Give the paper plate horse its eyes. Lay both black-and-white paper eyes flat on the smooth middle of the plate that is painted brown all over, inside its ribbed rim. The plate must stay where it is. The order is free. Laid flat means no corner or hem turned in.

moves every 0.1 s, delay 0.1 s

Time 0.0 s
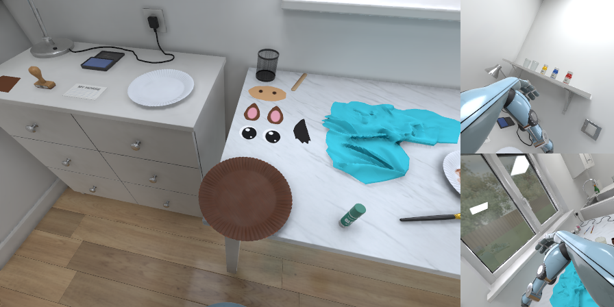C550 R577511336462530587591497541108t516523626i525655627m507655627r489656622l472656603e616541258 L455502361557536574570527434108t516477626i525345627m507345627r489344622l472344603e394538290

hold
Li499500500m500502500
Li497500500m499522502r500512503l500503502
Li494500500m498556491r499548501l502530515
Li493500500m500573472r500579478l507571508
Lm502560455r501575450l509587472
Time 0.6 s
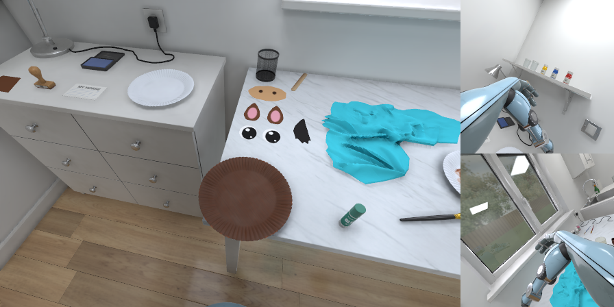C550 R577511336462530587591497541108t516523626i525655627m507655627r489656622l472656603e616541258 L455502361557536574570527434095t516477626i520345627m505386625r488376626l473363614e394538290

Li497500500r501543452l504560448
Ll502523457
Lm500502494r501502492l501503482
Lr501501497l502500497
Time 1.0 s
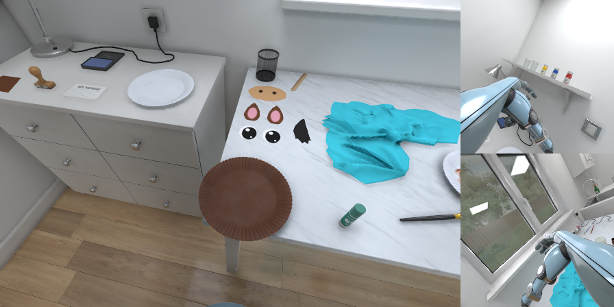C550 R577511336462530587591497541108t516523626i525655627m507655627r489656622l472656603e616541258 L455502361557536574570527434073t516477627i516345627m507431583r489436574l478439569e394538290

Ll502500497
Lt500499500i500502500l501500495
L504507500501503503500t500492501i500512500
L511518501501507508500t500490502i500512500
L518529501502511513500t500489500i500512500
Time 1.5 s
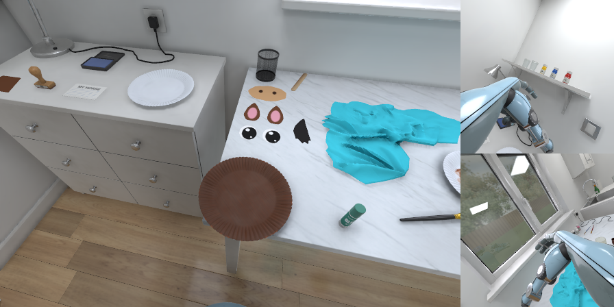C550 R577511336462530587591497541108t516523626i525655627m507655627r489656622l472656603e616541258 L455504361557537573568528433069t516475627i516349627m507431582r490437572l479440564e393539289

L524537502503515517500t500487500i500512500e486514478
L527542502503517519500t500490500i500512500e486513477
L527544502503517519500i500512500e490512481
L528546503503517519500i500512500e492511485
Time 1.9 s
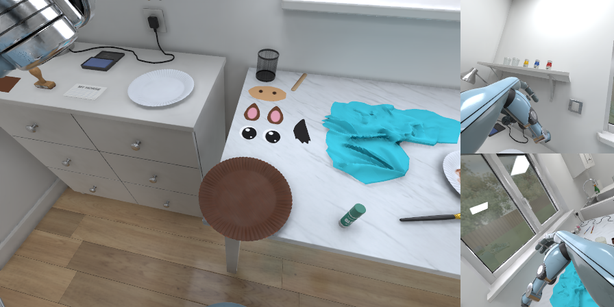C550 R577512336462530587591497541108t516523626i525655627m507655627r489656622l472656603e617541258 L466520361561549563544545422046t516461629i516366627m507431582r490437572l479440564e388545281

L529546504503518520500t500496498i500512500
L529546504503518519500t500496499i500512500
L529547504503518519500t500489500i500511500
L530548505504518519500t500488500i500505500
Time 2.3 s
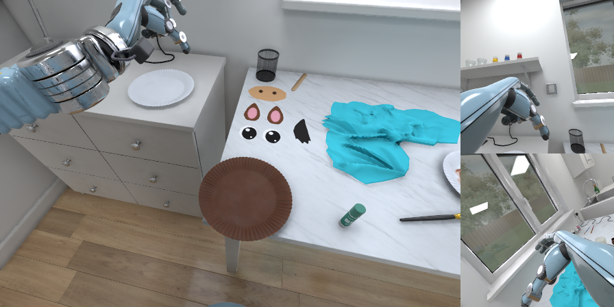C550 R577512336462530587591497541108t516523626i525655627m507655627r489656622l472656603e616541258 L478541363558564549507557418034t516456628i516381627m507430581r490437572l479440563e387550277

L530549505504518518500t500488500i500504500m500501500e507506510
L530550506503518518500t500488499
L530551507503518517500t500488499i500501500
L529551508503518516500t499499500i500503500m500501499r500500499l501500498
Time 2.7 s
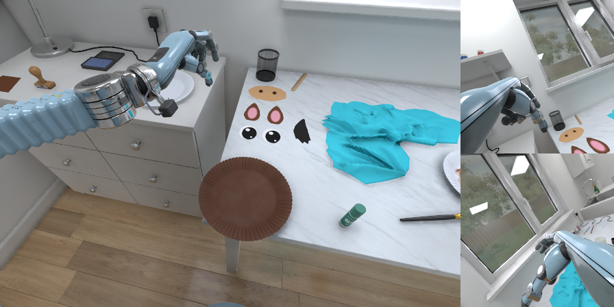C550 R577511336462530587591497541108t516523626i525655627m507655627r489656622l472656603e616541258 L491564364550578539468558425017t517443628i516388627m507430582r490437572l479440563e390553282

L528551510504518515500t499501500m500501496r500500496l501500497
L526549511504517512500t499500500i500501500m500501500r500499500l501500499
L524546512503516509500t499496500i500501500m501501498r500500499l501500499
L519539511502513506500m501501496r500500498l501500497
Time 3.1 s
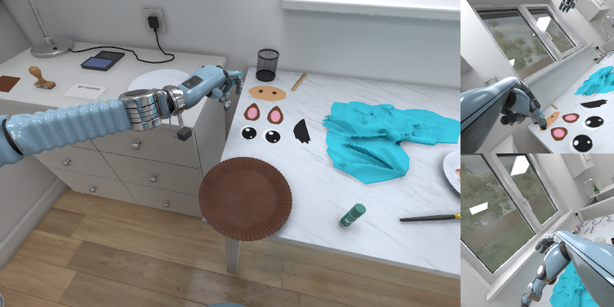C550 R577511336462530587591497541108t516523626i525655627m507655627r489656622l472656603e616541258 L503587368541586531438551441013t517440627i516390627m506431581r490437569l479440561e399557291

L513530510501509503500r500500496
L507518507500506501500t499497499i500498500m500500501r500500502l501500502
Lm500500501
Lt499502500
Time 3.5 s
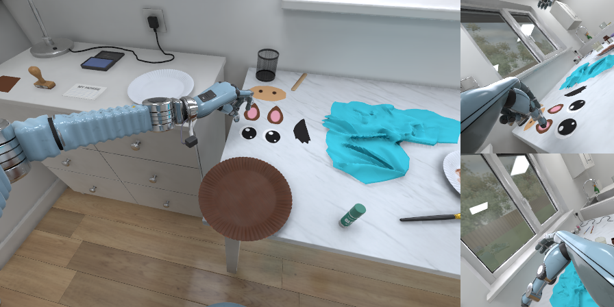C550 R577511336462530587591497541108t516523626i525655627m507655627r489656622l472656603e616541258 L510601372541588526426548453010t518436628i516390627m507431581r491437568l479440560e408560298

L500499500t499500500i500502500m500501498r500500499l501499499
Lt499498499i500499500m500501500r500500501l501500500
L505503500t499497499i500499500
L512508500
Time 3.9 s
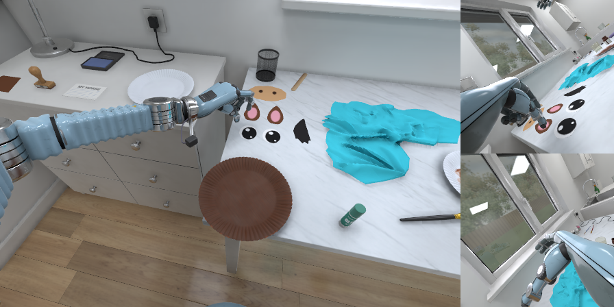C550 R577511336462530587591497541108t516523626i525655627m507655627r489656622l472656603e616541258 L510601372541588526426548453010t517437627i516389627m507430581r491437570l479439562e408560298

L517513500501499500500
L518516500
L514517500
L508515499
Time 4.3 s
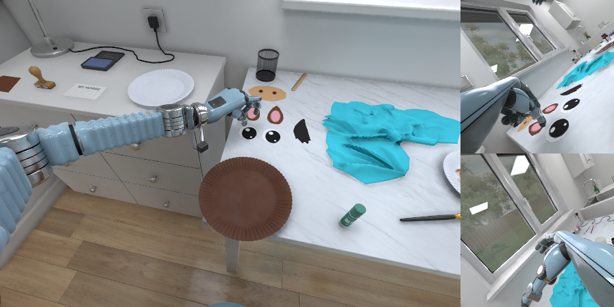C550 R577511336462530587591497541108t516523626i525655627m507655627r489656622l472656603e616541258 L516607372541587527426549453009t517435627i516388627m507430581r491437572l480440563e413566299

L503513499
L501511500
L500508500
R500500500
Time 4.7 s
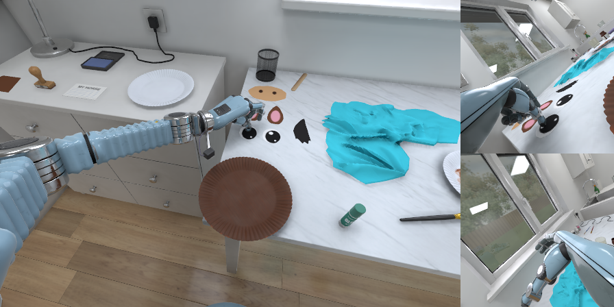C550 R577511336462530587591497541108t516523626i525655627m507655627r489656622l472656603e617541258 L519612373541587527427549453008t517434626i516388627m507430581r491437572l480440563e416571299

hold
Lt499502500
hold
L496505497t499503500
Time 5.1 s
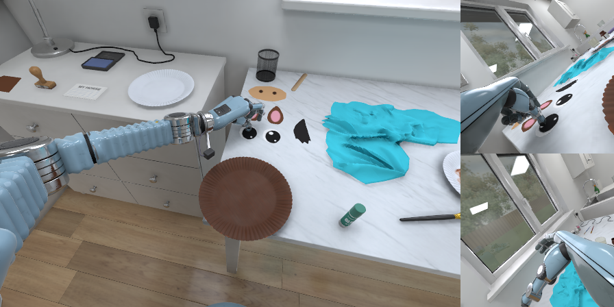C550 R577511336462530587591497541108t516523626i525655627m507655627r489656622l472656603e617541259 L519612373541587527426549453007t517433626i516388627m507430581r491437572l480440563e416571299

L489502493
L481501487t499504501
L474501483t498504501
L475502483
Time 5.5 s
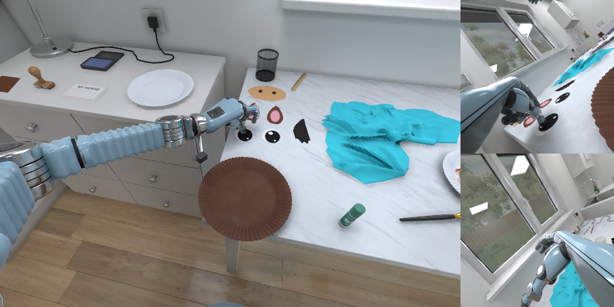C550 R577511336462530587591497541108t516523626i525655627m507655627r489656622l472656603e616541258 L513612368541587527427549453008t517433627i516388627m507431581r491437572l480440563e412571296

R500500500 L480502487t498504500
L486502491
L492503494
L496500497
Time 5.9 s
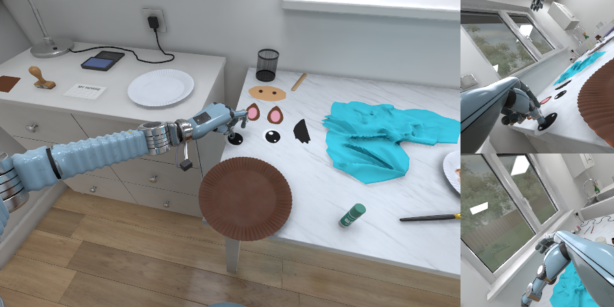C550 R577511336462530587591497541108t516523626i525655627m507655627r489656622l472656603e616541258 L505612363541587527427549453008t516434627i516388627m506431581r491437572l480440563e404570289

L497494498
L491491494502500496500
L479490486507501489500t500499500
L470496481509501486500
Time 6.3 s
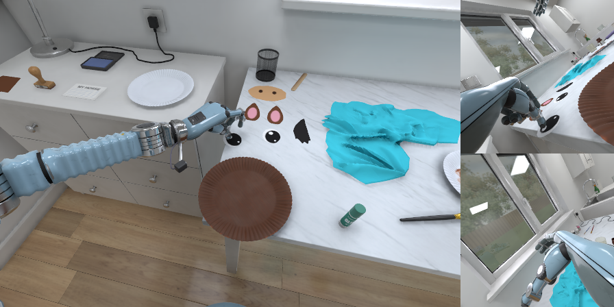C550 R577511336462530587591497541108t516523626i525655627m507655627r489656622l472656603e616541258 L502609361545585529429553454010t516436627i516388627m506431581r491437572l480440563e401570286

L468503481510500485500t500498500e500544448
L477505487508499488500
L490504494
hold
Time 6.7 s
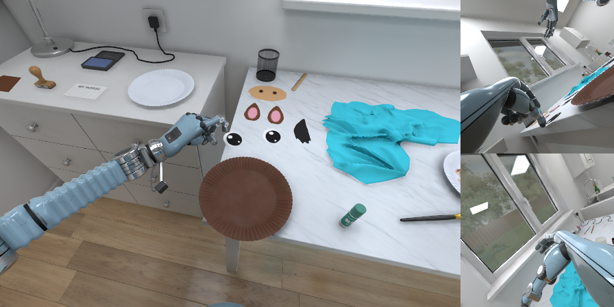C550 R577511336462530587591497541108t516523626i525655627m507655627r489656622l472656603e617541258 L492609355559571539440570462009t517435627i516388627m506431581r491437572l480440563e400586267

R500500500
hold
Lt500500499
L500501500
L501506501
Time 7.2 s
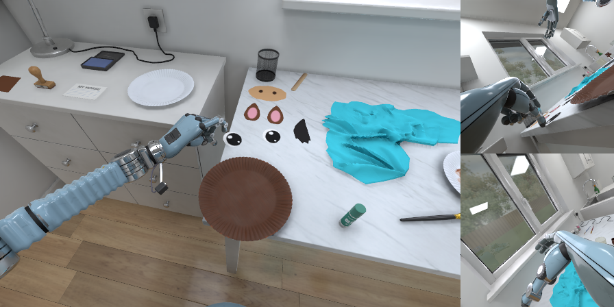C550 R577511336462530587591497541108t516523626i525655627m507655627r489656622l472656603e616541258 L492609355559571539440571462009t517435627i516388627m507431581r491437572l480440563e400587266

L502511503
L504513504t500501500
R500500499 L505513504
L506512505m499500500
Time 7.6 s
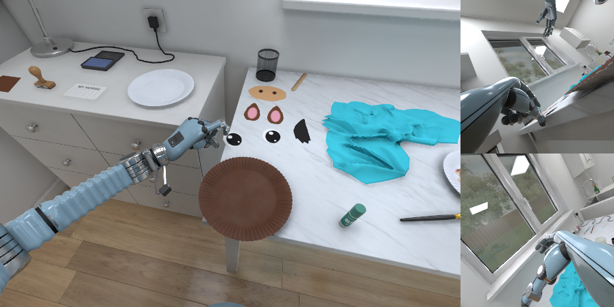C550 R577511336462530587591497541108t516523626i525655627m507655627r489656622l472656603e616541258 L493614356559571539440571462008t517434626i516388627m507431581r491437572l480440563e403589267

L507511505
L508508505
L507505505
L503503503
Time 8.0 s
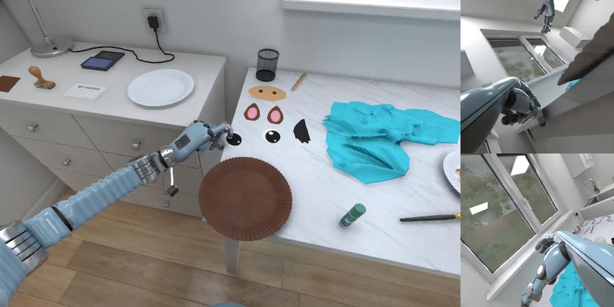C550 R577511336462530587591497541108t516523626i525655627m507655627r489656622l472656603e616541258 L496618359559571539440571462008t518434627i516388627m506431581r491437572l480440563e408592269

L501502501t499500500m501501500
L500501500
hold
Lt499500500
hold
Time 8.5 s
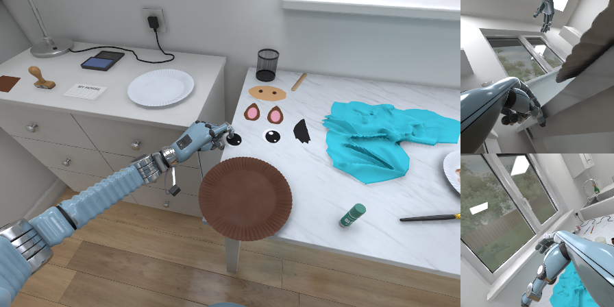C550 R577511336462530587591497541108t516523626i525655627m507655627r489656622l472656603e616541258 L497619359559571539440571462008t517434627i516388627m506431581r491437572l480440563e409593270

Lt499497501i500505500
L500499500t499495501
L500498500i500505500
L500498499t499495499i500505500
L500497499t499496499i500505500
L500497500i500505500
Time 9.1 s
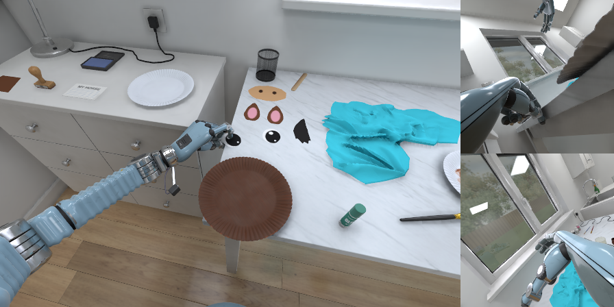C550 R577511336462530587591497541108t516523626i525655627m507655627r489656622l472656603e616541258 L497618359559571539440571462000t517429627i516393627m506432582r491437572l480440563e409593270

L500498500i500505500
L500498500t499503501i501505500
L500497500t498504501i500505500
L501496499i500505500
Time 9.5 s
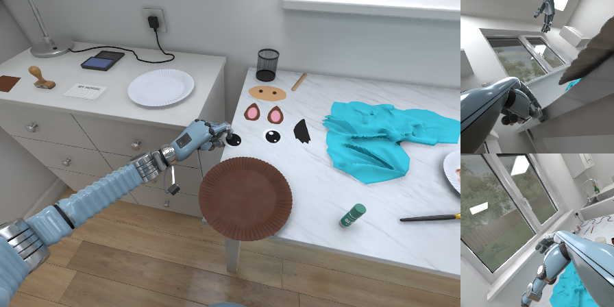C550 R577511336462530587591497541108t516523626i525655627m507655627r489656622l472656603e616541258 L497618359559571539440571462000t518426627i517396628m506433582r491437572l480440563e408592270

L501497499t498503501i500505500
L500498500i501505500
L500498500i501506499
L500497500i501506500
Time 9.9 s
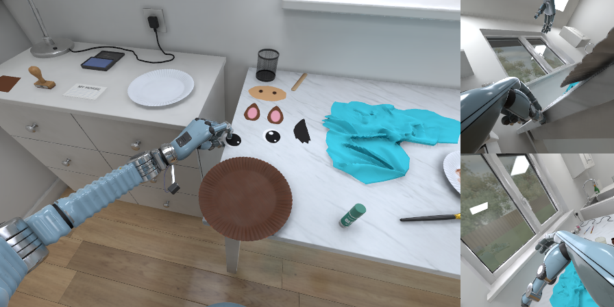C550 R577511336462530587591497541108t516523626i525655627m507655627r489656622l472656603e616541258 L497616359559571539440571462000t517430628i517399628m506433582r491437572l480440563e408592270

Li500505500
L500498500i500505500
L500497500i500506500
L500496500
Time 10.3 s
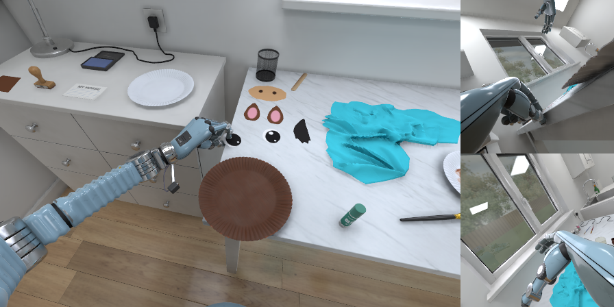C550 R577511336462530587591497541108t516523626i525655627m507655627r489656622l472656603e616541258 L497616359559571539440571462000t517430629i518403628m506432582r491437572l480440563e407591270

L501496500i501506500
L502496500t499498499i500503499
L502494501t499495497i500505498m501499497r499500497l500499498
L503490502i500504498m501500497l501500497
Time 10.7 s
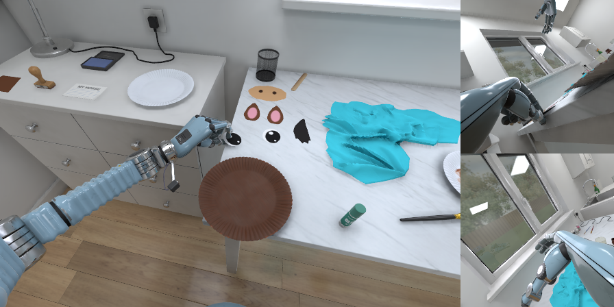C550 R577511336462530587591497541108t516523626i525655627m507655627r489656622l472656603e616541258 L497614360559571539440570462000t517430628i518407628m507432582r491437572l480440563e407591271

L505486502t499494497i501506499m500501496r500500496l501500496
L506482502m500501496r500500496l501500497
L506480503t499497499m500501496r500500496l501500497
L504487502t499496499i501505499m501501496r500500496l501500497
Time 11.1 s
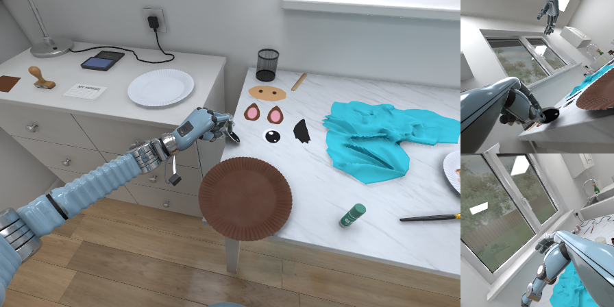C550 R577511336462530587591497541108t516523626i525655627m507655627r489656622l472656603e616541258 L499607361559571539440571462000t518425626i519410627m507433579r491438567l479439558e406588273

Lm500501496r500500496l501500497
Lm500501496r499500496l501500497
Li501505498m500501496r499500496l500500497
L500499497t499495498m501501496l500500497
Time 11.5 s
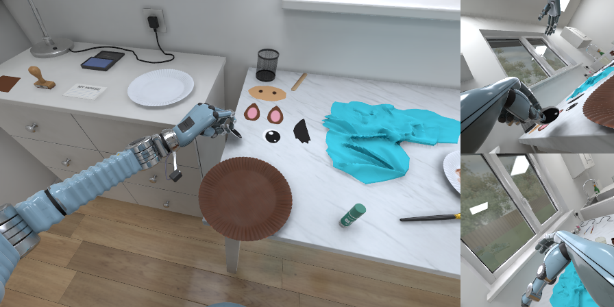C550 R577511336462530587591497541108t516523626i525655627m507655627r489656622l472656603e616541258 L500605361559571539440571462000t518425626i519411627m507433576r491438562l479439555e405587274

L501494488498500503500i500506498m501501496r500499497l500499497
L503489477496500506500m500501496
L504487466495501507500t499494498i501506498m500501496r500498499l500499498
L506489458495501507500t499493498i501507498m500500496r499498499
